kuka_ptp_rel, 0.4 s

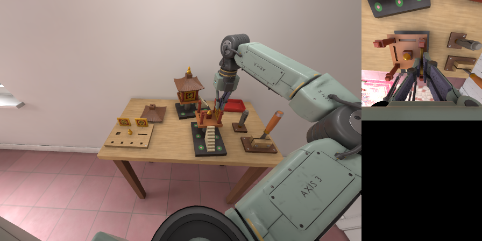R joints 47 111 -81 89 -69 99 24, 749 15 190, 0 0 -100, 37 -93 0, 5. Torso joints 612. Base. Camera 234 27 547, 69 24 -68, 33 -94 0

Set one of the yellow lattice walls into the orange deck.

PTP_REL {A1 0.07, A2 -0.17, A3 -0.13, A4 0.30, A5 -0.15, A6 -0.23, A7 0.13}
GRIP(2.3)
